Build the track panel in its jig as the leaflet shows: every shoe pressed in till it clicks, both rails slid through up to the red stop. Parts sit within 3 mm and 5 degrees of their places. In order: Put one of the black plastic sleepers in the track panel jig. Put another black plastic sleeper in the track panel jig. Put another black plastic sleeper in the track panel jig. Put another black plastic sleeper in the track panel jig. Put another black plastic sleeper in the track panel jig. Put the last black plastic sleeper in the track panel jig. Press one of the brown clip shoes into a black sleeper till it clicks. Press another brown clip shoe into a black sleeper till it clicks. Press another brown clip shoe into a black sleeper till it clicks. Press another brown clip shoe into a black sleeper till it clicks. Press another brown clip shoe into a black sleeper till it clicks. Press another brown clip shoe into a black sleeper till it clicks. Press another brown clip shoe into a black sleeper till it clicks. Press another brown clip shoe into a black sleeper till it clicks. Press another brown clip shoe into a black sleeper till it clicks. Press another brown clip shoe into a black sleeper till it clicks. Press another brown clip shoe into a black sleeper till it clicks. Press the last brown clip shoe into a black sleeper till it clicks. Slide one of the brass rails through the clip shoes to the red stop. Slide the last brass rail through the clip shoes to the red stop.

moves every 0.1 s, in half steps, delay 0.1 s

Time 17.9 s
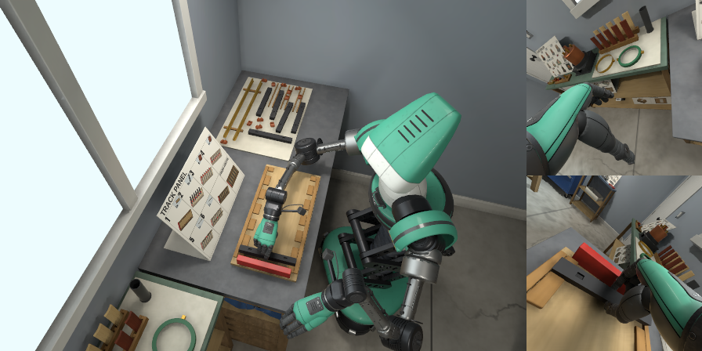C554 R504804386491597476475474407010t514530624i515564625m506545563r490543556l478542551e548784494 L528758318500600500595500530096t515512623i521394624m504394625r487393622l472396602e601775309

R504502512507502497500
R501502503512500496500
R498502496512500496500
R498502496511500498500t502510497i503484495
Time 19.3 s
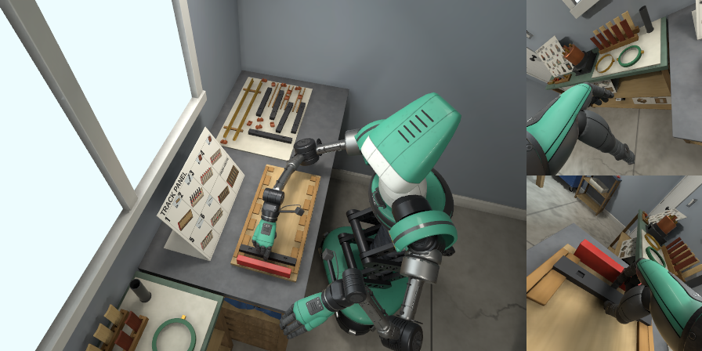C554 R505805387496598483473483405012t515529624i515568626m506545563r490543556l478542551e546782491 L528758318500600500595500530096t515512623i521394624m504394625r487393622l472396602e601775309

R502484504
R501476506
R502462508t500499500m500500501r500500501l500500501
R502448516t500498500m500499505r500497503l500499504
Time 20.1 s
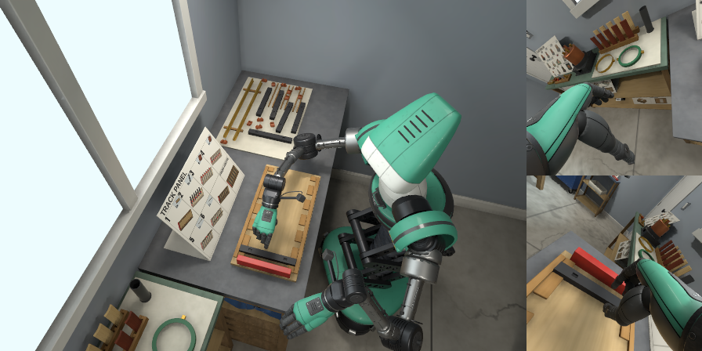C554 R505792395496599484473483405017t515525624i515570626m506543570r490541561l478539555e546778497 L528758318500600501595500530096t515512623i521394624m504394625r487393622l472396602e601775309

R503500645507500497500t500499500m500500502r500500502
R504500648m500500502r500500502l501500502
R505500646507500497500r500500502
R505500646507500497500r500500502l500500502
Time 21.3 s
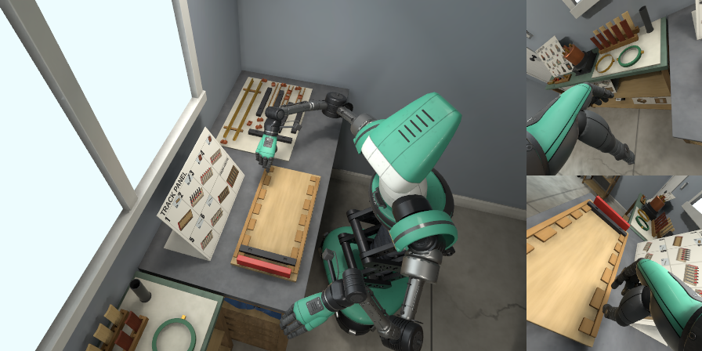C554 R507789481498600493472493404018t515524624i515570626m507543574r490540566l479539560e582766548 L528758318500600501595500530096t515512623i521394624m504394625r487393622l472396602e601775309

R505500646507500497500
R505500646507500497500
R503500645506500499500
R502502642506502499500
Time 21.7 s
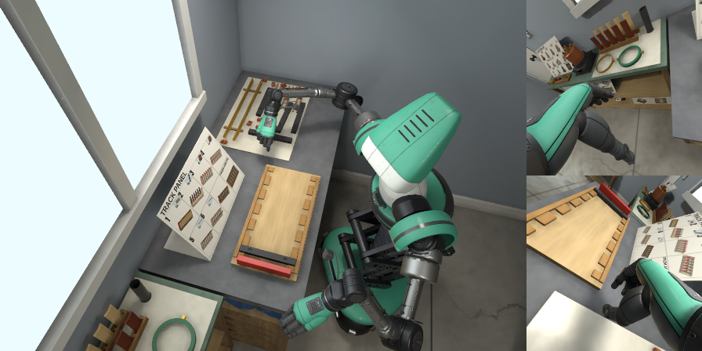C554 R508789510499600497471497404018t515524624i515570626m507543574r490540566l479539560e592757553 L528758318500600501595500530096t515512623i521394624m504394625r487393622l472396602e601775309

R503516623
R503528599504500498500
R502534564
R500532536
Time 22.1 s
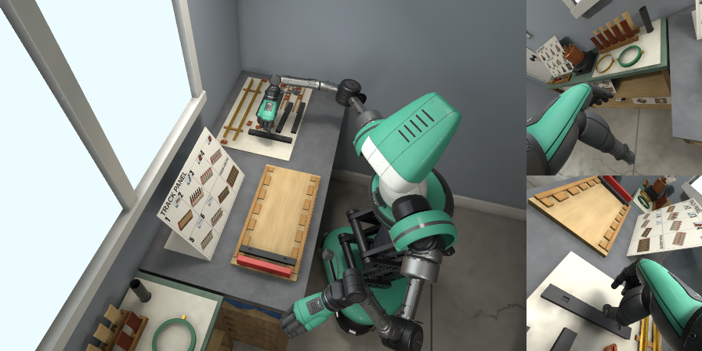C554 R509792535500600499470499404018t515524624i515570626m507543574r490540566l479539560e594755553 L528758318500600500595500530096t515512623i521394624m504394625r487393622l472396602e601775309

R500520514503500499500
hold
hold
hold
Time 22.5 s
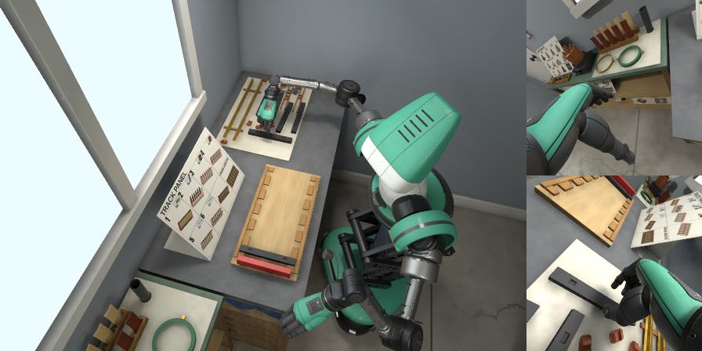C554 R509796540500600500471500404018t515524624i515570626m507543574r490540566l479539560e594756553 L528758318500600500595500530096t515512623i521394624m504394625r487393622l472396602e601775309

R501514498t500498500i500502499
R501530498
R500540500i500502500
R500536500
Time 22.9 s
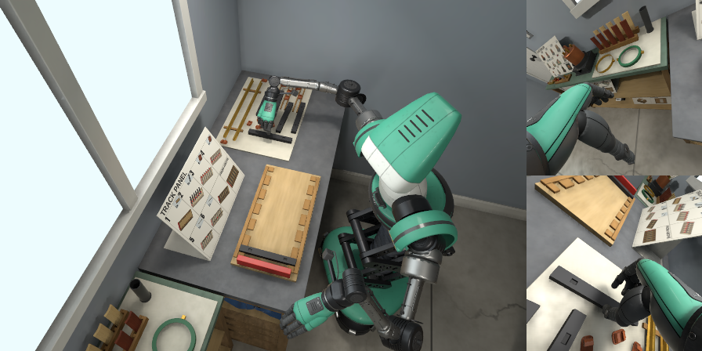C554 R509799540500600500471501404020t515522624i515572625m507543575r490540566l479539560e594756553 L528758318500600500595500530096t515512623i521394624m504394625r487393622l472396602e601775309

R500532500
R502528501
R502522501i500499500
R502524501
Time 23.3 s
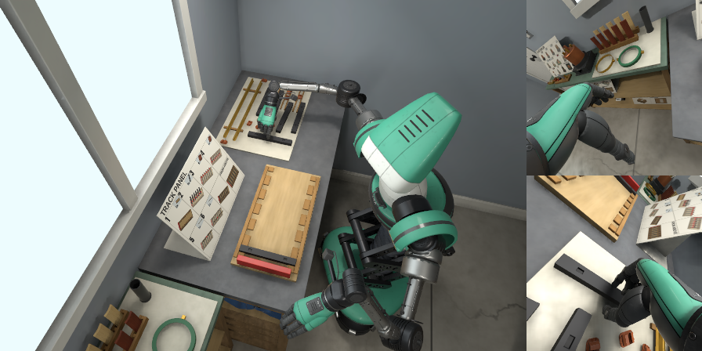C554 R509804540500600500471500404021t515522624i515572625m507543575r490540566l479539560e594756553 L529758318500600500595500530096t515512623i521394624m504394625r487393622l472396602e601775309

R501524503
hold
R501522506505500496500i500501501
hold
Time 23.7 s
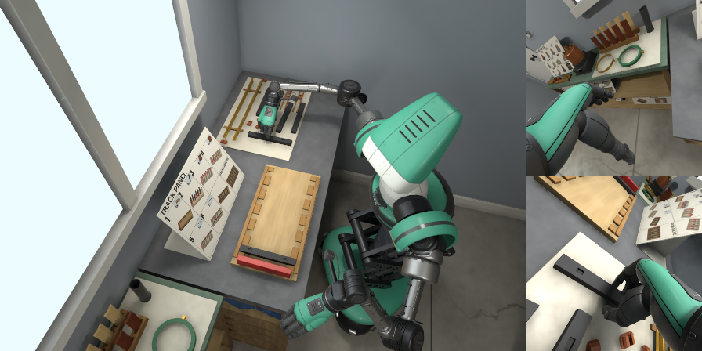C554 R509805539499600499471498404021t515522624i515571625m507543575r490540566l479539560e595756554 L529758318500600501595500530096t515512623i521394624m504394625r487393622l472396602e601775309

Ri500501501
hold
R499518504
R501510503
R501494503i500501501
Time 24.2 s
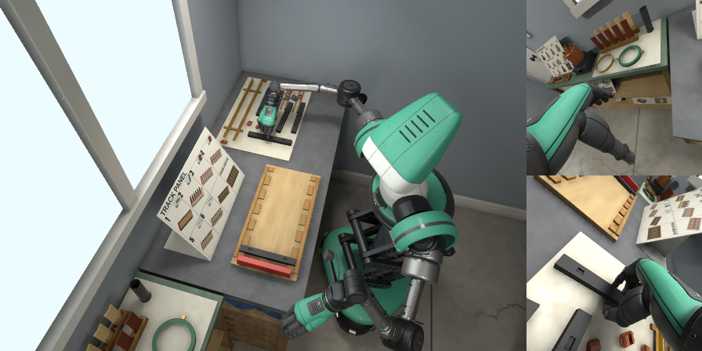C554 R509804539499600500471499404021t515522624i515572625m507543575r490540566l479539560e595756553 L529758318500600501595500530096t515512623i521394624m504394625r487393622l472396602e601775309

R501474503i500501501
R502458501i500500501
R503456499500500500500i500499500
R503468499
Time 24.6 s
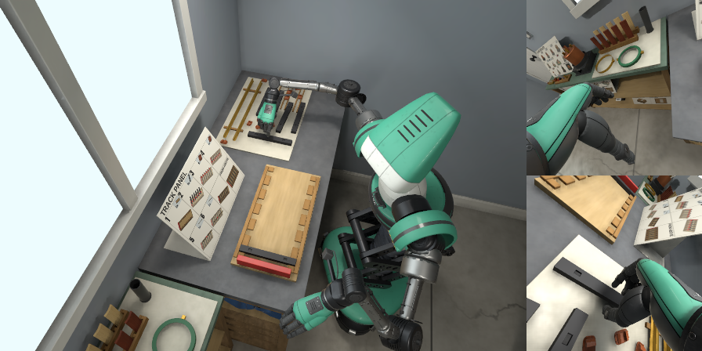C554 R509799540500600501471501404022t515522624i515573626m507543575r490540566l479539560e594756554 L528758319500600500595500530096t515512623i521394624m504394625r487393622l472396602e601775309

R500486500
hold
hold
hold
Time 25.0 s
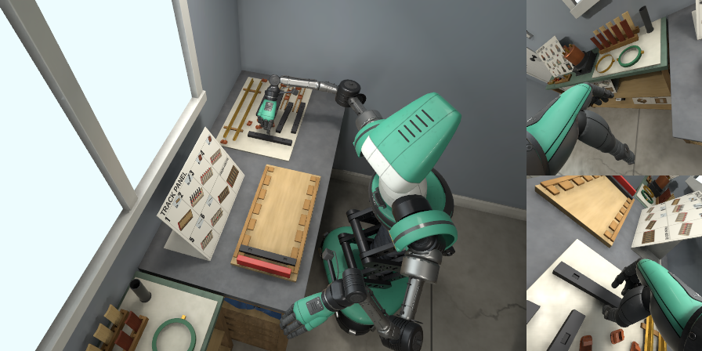C554 R509796540500600500471500404021t515522624i515572626m507543575r490540566l479539560e594756553 L528758318500600500595500530096t515512623i521394624m504394625r487393622l472396602e601775309

R500512493
R497528486
R498538482500498500500
R497536483
R500532490
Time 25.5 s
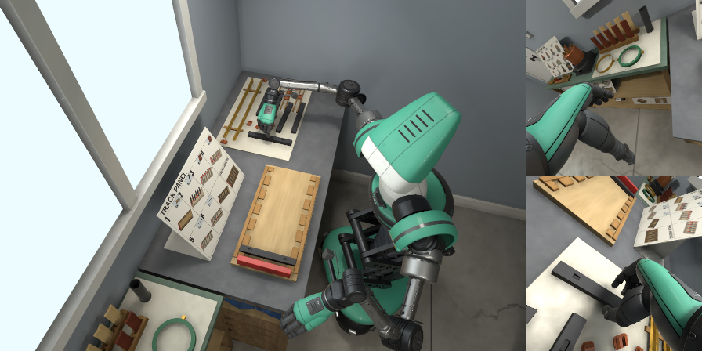C554 R509801538500600501471501404021t515522624i515572626m507543575r490540566l479539560e594756553 L528758318500600500595500530096t515512623i521394624m504394625r487393622l472396602e601775309

R501526496
R501520498
R500512500
R500506500
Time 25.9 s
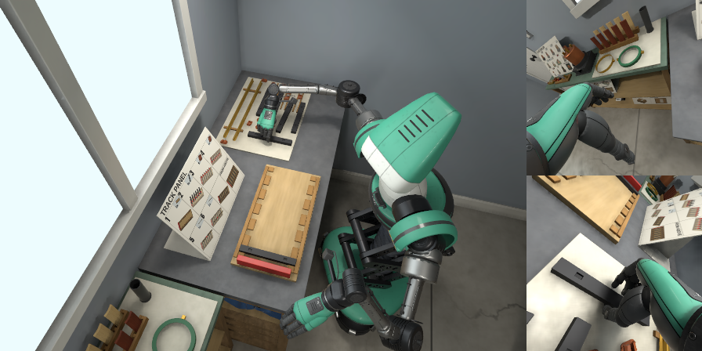C554 R509806536500600500471500404021t515522624i515572626m507543575r490540566l479539560e594757553 L528758318500600500595500530096t515512623i521394624m504394625r487393622l472396602e601775309

hold
hold
R500500500t500502500i500496499
Rt500504500i500493499
Ri500494500
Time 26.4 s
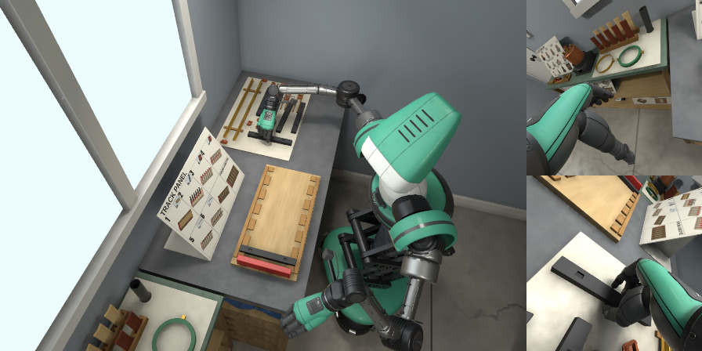C554 R509807536500600500471500404019t515523624i515570625m507543575r490540566l479539560e594757553 L528758318500600500595500530096t515512623i521394624m504394625r487393622l472396602e601775309

Rt500504500i500496500
Rt500503500i500496500
Rt500503500i500495500
Rt500504500i499500500
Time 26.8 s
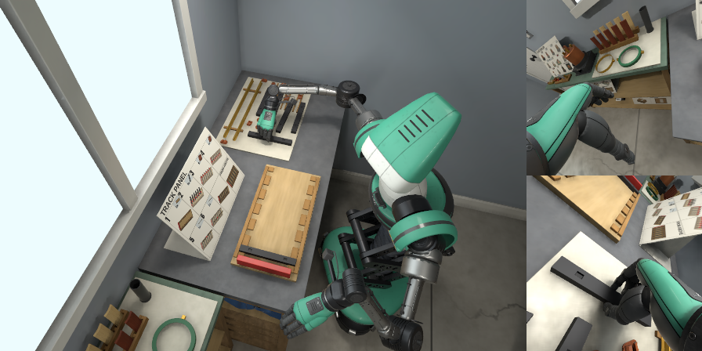C554 R509807536500600500471500404013t515527624i515565625m507543575r490540566l479539560e594757553 L528758318500600500595500530096t515512623i521394624m504394625r487393622l472396602e601775309

Rt500503499i500497499m500500499
Rt501508498i502492497m500500497r500500498l500501498
Rt501512497i502486496r500500497l501500497
Rt501513497m500500497r500500497l501500497
R500496500i502487496m500500497r500500497l501500497
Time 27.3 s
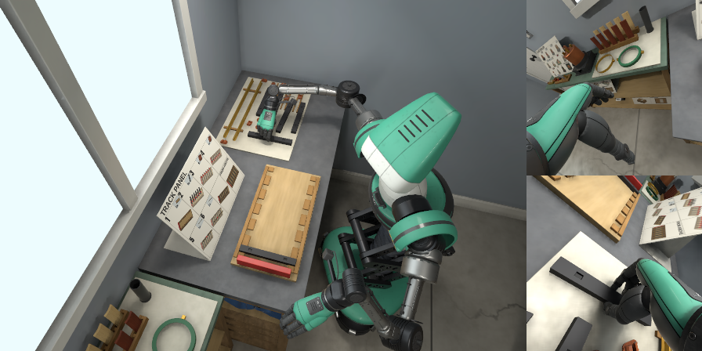C554 R509807536500600500471500404010t515528624i515563625m507543572r490540564l479539558e594757553 L528758318500600500595500530096t515512623i521394624m504394625r487393622l472396602e601775309

R500490500t501514496m500500497r500500497
R500484500m500500497r500500497l500500498
R502480501m500500497r500500497l500500498
R502478501
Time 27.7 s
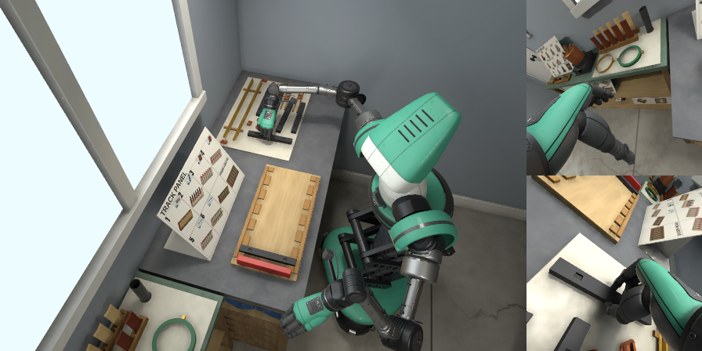C554 R508805536500600500471500404010t515529624i516563625m507544568r490540560l479539555e594757553 L528758318500600500595500530096t515512623i521394624m504394625r487393622l472396602e601775309

R500480500t502513496m500500497r500501497l500501498
R500488500
Rm500500497
Rm500501498r499501499l500501499
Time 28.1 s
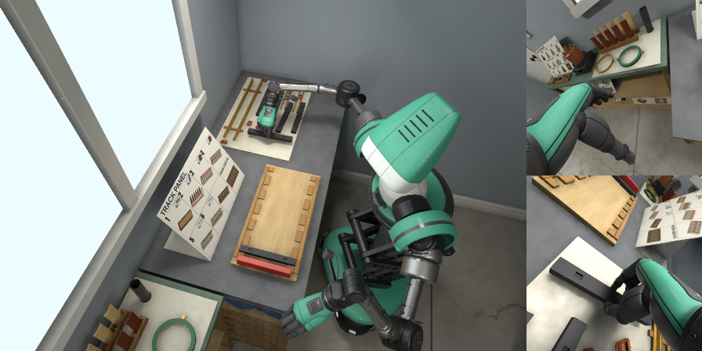C554 R508802536500600500471501404010t515528624i516563625m507544565r491541557l479540552e594757553 L528758318500600500595500530096t515512623i521394624m504394625r487393622l472396602e601775309

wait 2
R502476494m500501499r500501499l500501499
R501454484
R501434462499500502500
R502436436
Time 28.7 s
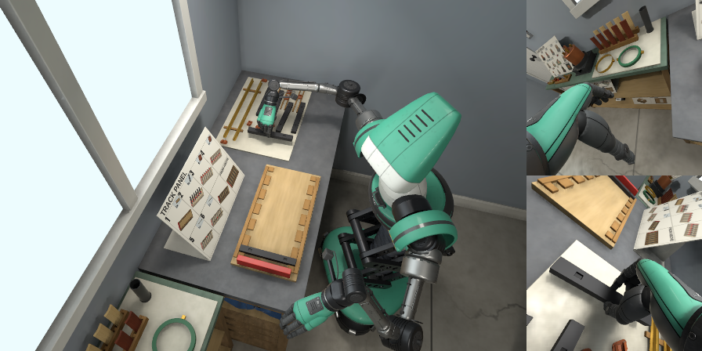C554 R509798535500600500471500404011t515528624i516563625m507545562r490542556l478542551e594756553 L528758319500600500595500530096t515512623i521394624m504394625r487393622l472396602e601775309

R502454402498500503500
R501482375495500504500
R501498360493500503500e488510497
R503500357493500503500
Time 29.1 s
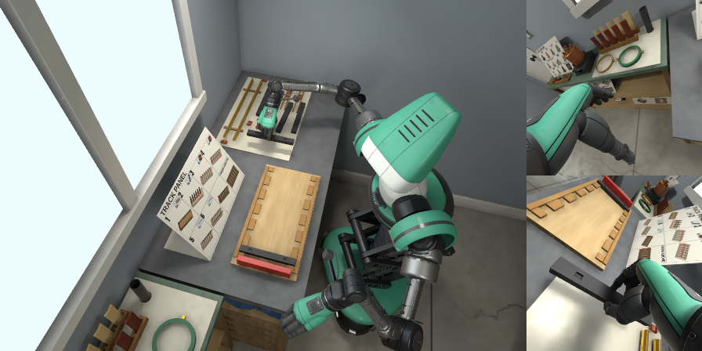C554 R509789517498600499471499404011t515528624i516563625m507545562r490542556l478542551e594756553 L528758318500600500595500530096t515512623i521394624m504394625r487393622l472396602e601775309

R501498356494500505500
R503500357494498505500
R500500357494500505500
R500500357494500505500
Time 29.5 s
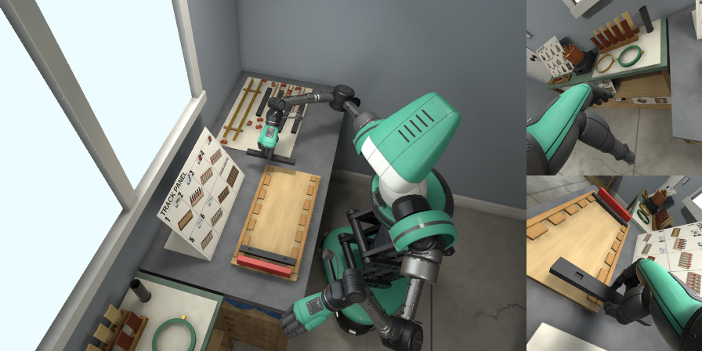C554 R509789488496600496472495404011t515528624i516563625m507545562r490542556l478542551e587762550 L528758318500600500595500530096t515512623i521394624m504394625r487393622l472396602e601775309

R503500357494500505500
R503498357494500505500e430538447
R502498359495500504500e426532438
R500498357495500504500e426528428
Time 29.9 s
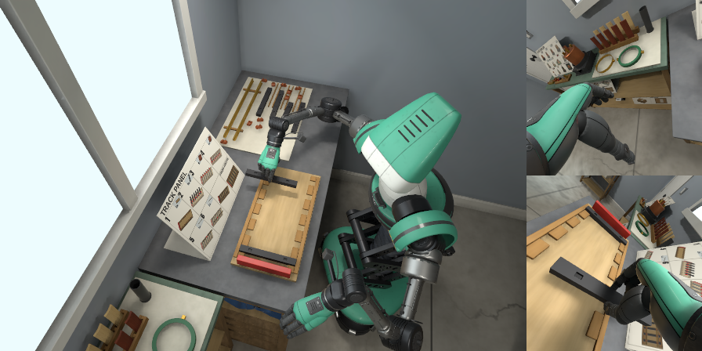C554 R509790460493599492472491404011t515528624i516563625m507545562r490542556l478542551e573771541 L528758318500600500595500530096t515512623i521394624m504394625r487393622l472396602e601775309

R501500356494500505500e429526420
R503500357494500505500
R502500359494500505500
R500502362494500505500
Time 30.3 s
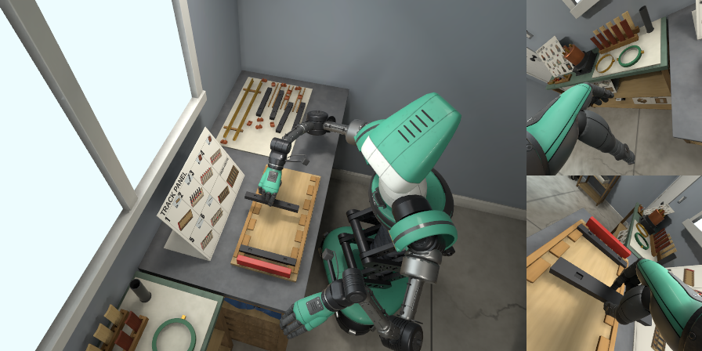C554 R509790431490599489473487405011t515529624i516563625m507545562r490542556l478542551e558776526 L528758318500600500595500530096t515512623i521394624m504394625r487393622l472396602e601775309

R501520382
R501538409496500502500
R501544442
R500538471499500502500
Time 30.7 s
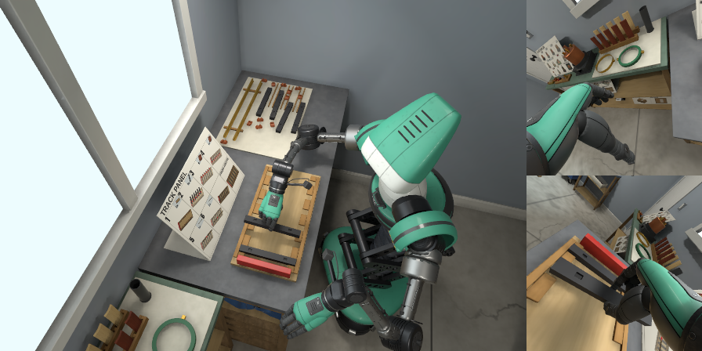C554 R509793407488598487473484405011t515529624i516563625m507545562r490542556l478542551e550779508 L528758318500600500595500530096t515512623i521394624m504394625r487393622l472396602e601775309

R498522492
hold
R500500500
hold
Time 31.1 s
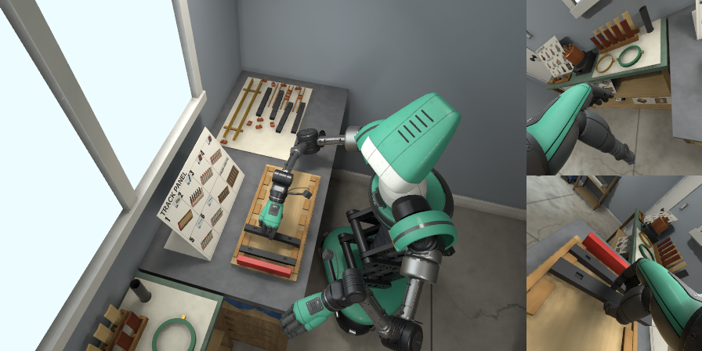C554 R509798403488598486473483405011t515529624i516563625m507545562r490542556l478542551e550782506 L528758318500600500595500530096t515512623i521394624m504394625r487393622l472396602e601775309

hold
R500510500
R500522500497500501500
R502524501
R502516501
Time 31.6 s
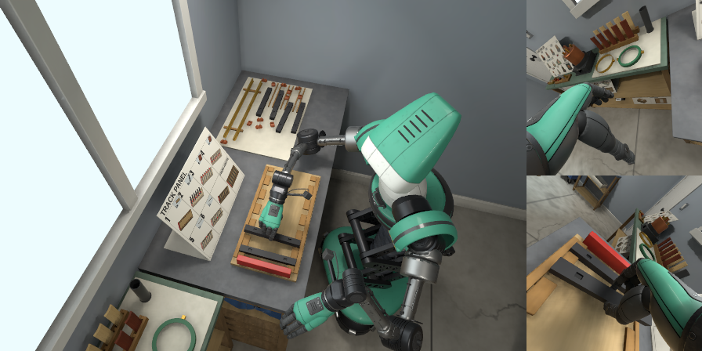C554 R509800403488598486473483405011t515529624i516563625m507545562r490542556l478542551e550783506 L528758318500600500595500530096t515512623i521394624m504394625r487393622l472396602e601775309

R506508499
R508504498499498497500
R504506501498498489500
R498512503497500483500
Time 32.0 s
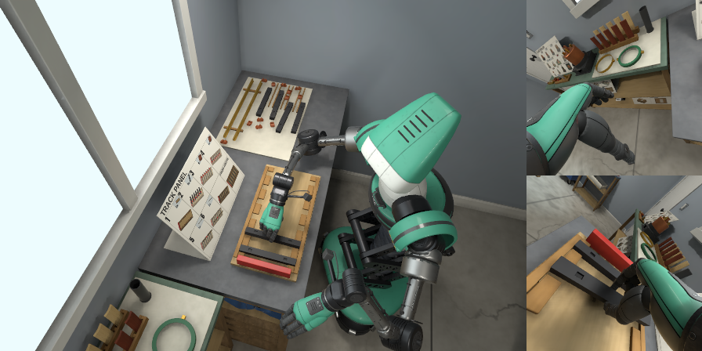C554 R510802402488598485474482405011t515529624i516563625m507545562r490542556l478542551e551784507 L528758318500600500595500530096t515512623i521394624m504394625r487393622l472396602e601775309

R500510510499502487500
R504504512505502493500
R503504507516502494500
R499506497524500492500e475470469
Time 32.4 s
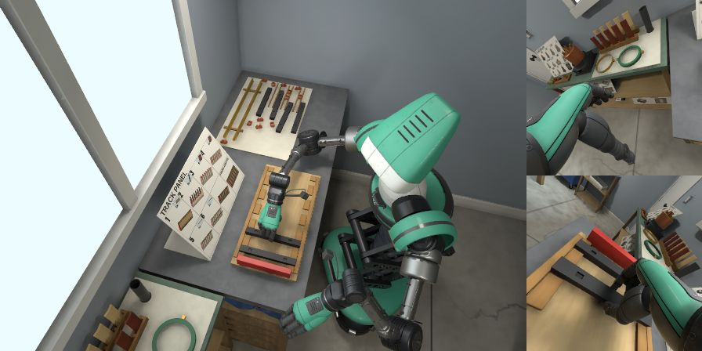C554 R510804404496599485471484405011t515529624i516564625m507545562r490542556l478542551e551785507 L528758318500600500595500530096t515512623i521394624m504394625r487393622l472396602e601775309

R498506492523500494500t503511498r500501500
R499504494517500497500
R499502497508500498500
R500500500
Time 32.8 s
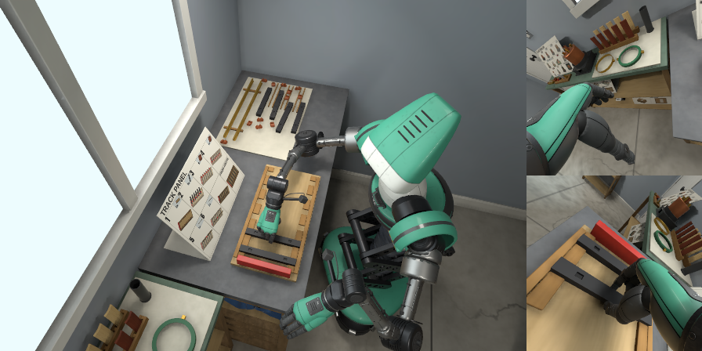C554 R509805404500600499471499404011t515529624i516564625m507545562r490543556l478542551e548780502 L528758318500600500595500530096t515512623i521394624m504394625r487393622l472396602e601775309

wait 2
Rt501506498i501493498
R500498500t499500500i500500501
R500496500t500499500i500501500
Rt500498500i500501500
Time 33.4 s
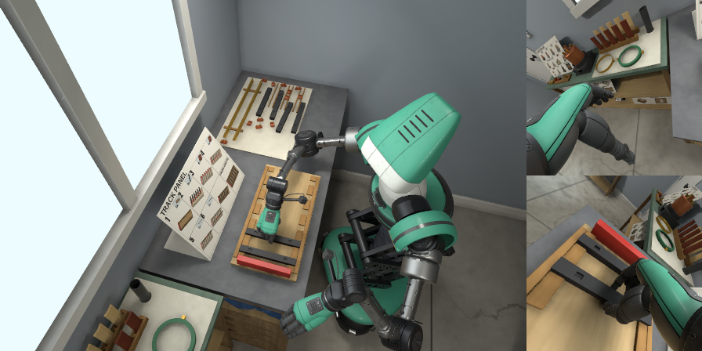C554 R509805404500600500471500404012t515528624i516565626m507545562r490543556l478542551e547780501 L528758318500600500595500530096t515512623i521394624m504394625r487393622l472396602e601775309

R500494500t500498500i500502499
R500490500t500498500i500503500
R502482501t500495500i500506500m500499504r500499502l500499503
R502476501m500498507r500498506
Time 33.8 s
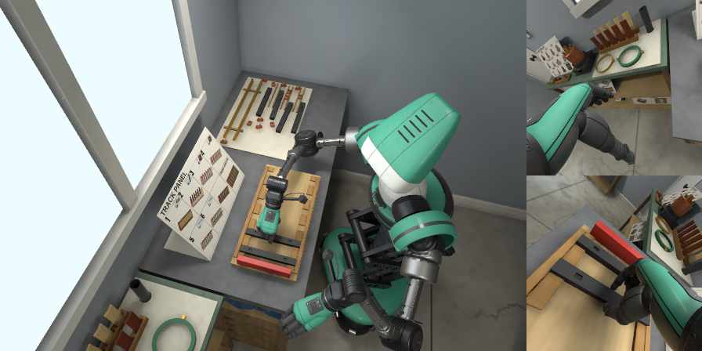C554 R509804404500600500471500404016t515526624i516568625m507545562r490543556l478542551e547779501 L528758318500600500595500530096t515512623i521394624m504394625r487393622l472396602e601775309

R501462506m499499508r500499505l501498506
R503450514500502500500m499499507r500499503l500499503
R505440542500508500500m500500505r500500502l500500503
R508442573500516500500m500500502r500500502l500500502
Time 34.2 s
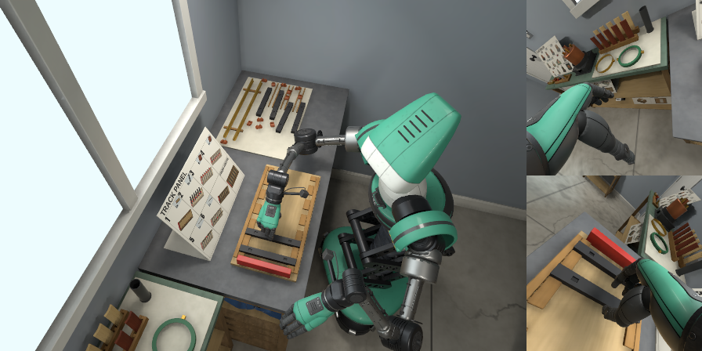C554 R510796406500600500470500405021t515522624i516572625m506543572r490541562l478540556e546777501 L528758318500600500595500530096t515512623i521394624m504394625r487393622l472396602e601775309

R512462610500528500500m500500502r500500502
R514484635501538498500m500500501r500500502
R515500648501542498500r500500502l501500501e571488626
R515502648501542498500
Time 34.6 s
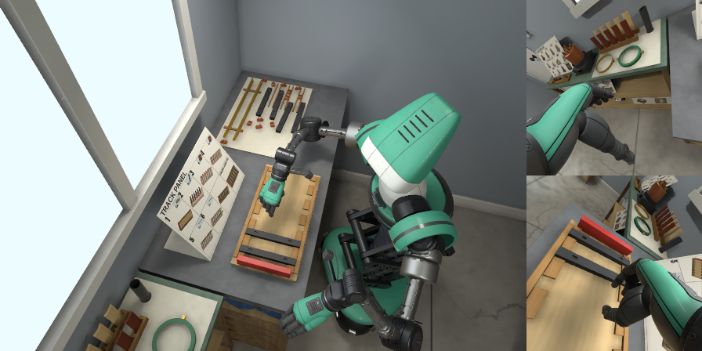C554 R512789428500600500451500413021t515522624i516572625m506543574r490541564l478540558e552775517 L528758318500600501595500530096t515512623i521394624m504394625r487393622l472396602e601775309

R516500647501542498500r500499501
R518500648501542498500r500499501l500499501
R517500649501542498500
R517502649501542498500
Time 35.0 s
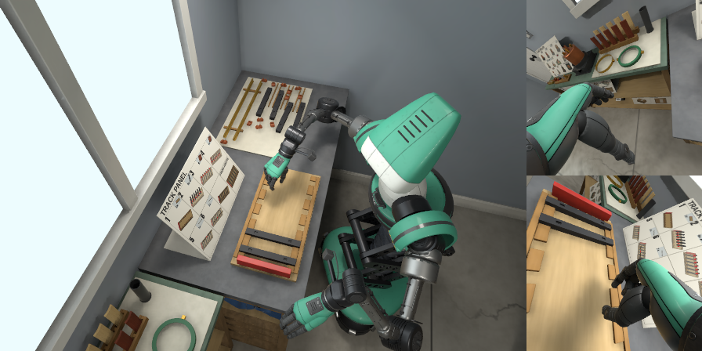C554 R515789458500600500428499431021t515522624i516572625m506543574r490540566l479539559e571769541 L528758318500600501595500530096t515512623i521394624m504394625r487393622l472396602e601775309

R515500648501542498500
R516500647501542498500
R516498647501542498500e640388518
R516500647500542500500e625410498
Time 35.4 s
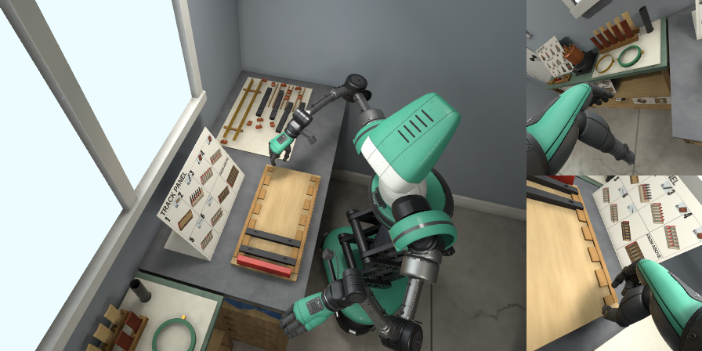C554 R519789487500600500411500455021t515522624i516572625m506543574r490540566l479539560e600750555 L528758318500600500595500530096t515512623i521394624m504394625r487393622l472396602e601775309

R515500648500542500500
R515500648501542498500
R515500648501542498500
R514498647501542498500
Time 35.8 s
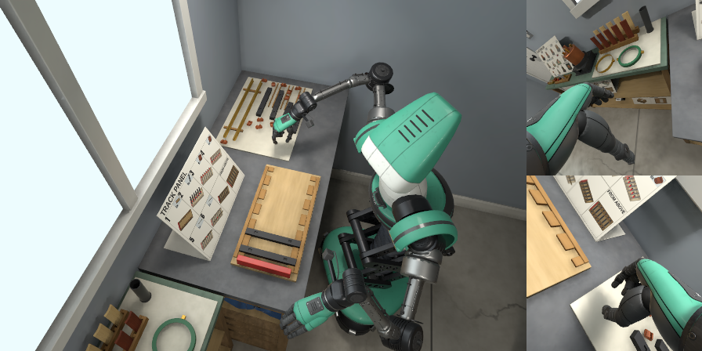C554 R522789517500600499402500483021t515522624i516572625m506543574r490540566l479539560e623734553 L529758318500600500595500530096t515512623i521394624m504394625r487393622l472396602e601775309

R515500648502542501500
R516500647503542499500
R516500647501542498500
R514502643501540498500
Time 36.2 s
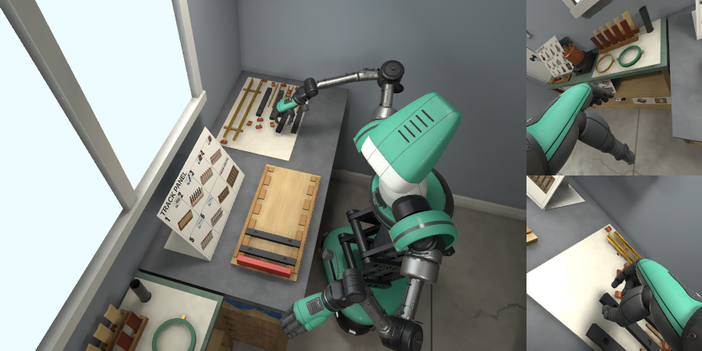C554 R525789547500600500401500512021t515522624i516572625m506543574r490540566l479539560e632729549 L528758318500600500595500530096t515512623i521394624m504394625r487393622l472396602e601775309

R512514624500534500500
R509526600502526501500
R507532565503514499500
R504530534
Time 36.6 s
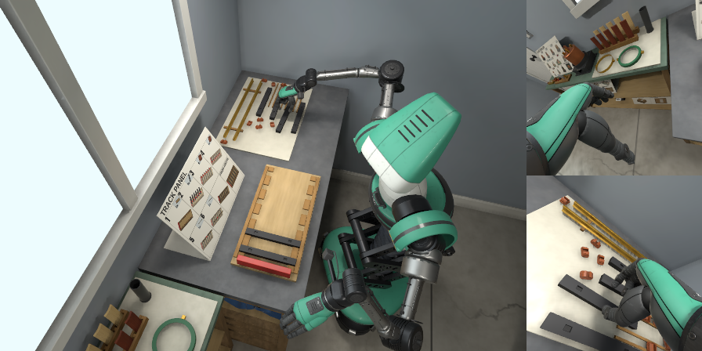C554 R528793570500600499406500533021t515522624i516572625m506543574r490540566l479539560e633728549 L528758318500600500595500530096t515512623i521394624m504394625r487393622l472396602e601775309

R500520510
R501508503
hold
hold
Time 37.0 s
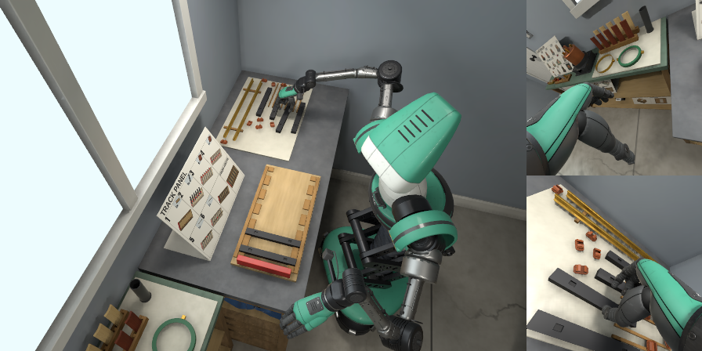C554 R528796573501600500406501534021t515522624i516572625m506543574r490540566l479539560e632729549 L528758318500600500595500530096t515512623i521394624m504394625r487393622l472396602e601775309

R501514498
R501528498
R503538499e495510504
R502534501500502500500
R502532501
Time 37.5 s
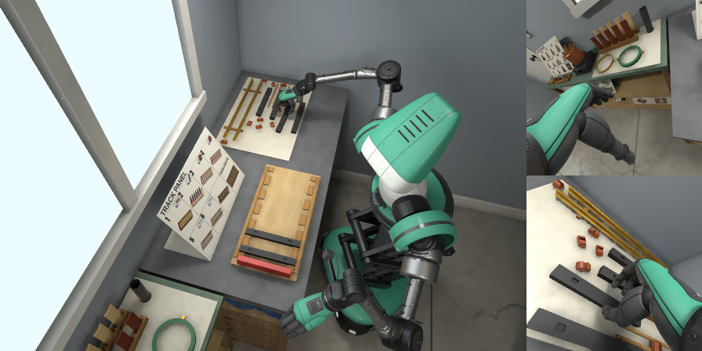C554 R528801573501600500406500534021t515522624i516572625m506543574r490540566l479539560e631730550 L528758318500600500595500530096t515512623i521394624m504394625r487393622l472396602e601775309

R501528498
R501520498
R500512500
R500506500
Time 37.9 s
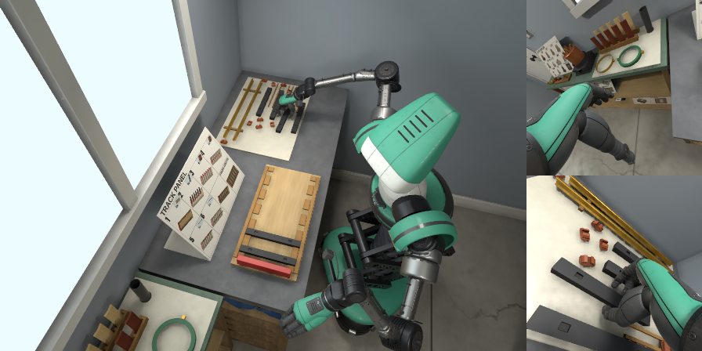C554 R529807573501600500406501535021t515522624i516572625m506543574r490540566l479539560e630731550 L528758318500600500595500530096t515512623i521394624m504394625r487393622l472396602e601775308

hold
hold
hold
Rt500505500i499496500
hold
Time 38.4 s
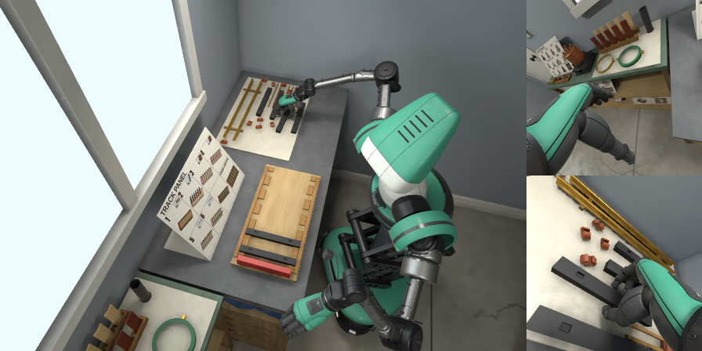C554 R529807573501600500406501535021t515522624i516572625m506543574r490540566l479539560e630731550 L528758318500600500595500530096t515512623i521394624m504394625r487393622l472396602e601775309

Ri500495500
Rt500504500i500495500
Ri500495500
Rt500504500i500495500
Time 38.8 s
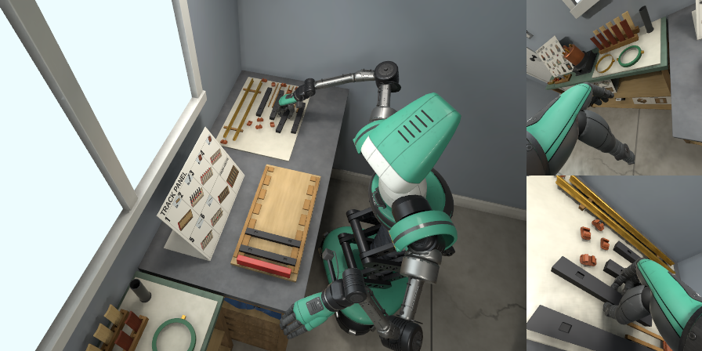C554 R529807573501600500406501535013t515527624i515566626m506543574r490540566l479539560e630731550 L528758318500600500595500530096t515512623i521394624m504394625r487393622l472396602e601775309

Rt500501500i500498500
Rt500506498i501493498m500500499r500500499l500500499
Rt501511497i502488496m500500497r500500497l501500497
Rt501514496i502486495
R500496500m500500497r500500497l501501497
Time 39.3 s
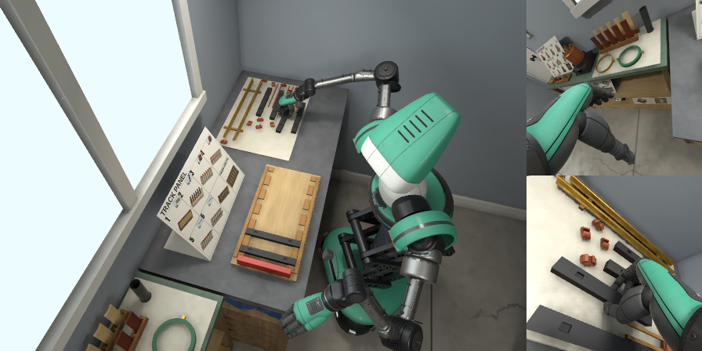C554 R529807573501600500406501535010t515528624i515564625m506543573r490540565l479539558e630731550 L528758318500600500595500530096t515512623i521394624m504394625r487393622l472396602e601775309

R500492500t501515496i502487496m500500497r500500497l501500497
R500488500m500500497r500500497l500500498
R500484500m500500497r500500497l500500498
R500478500
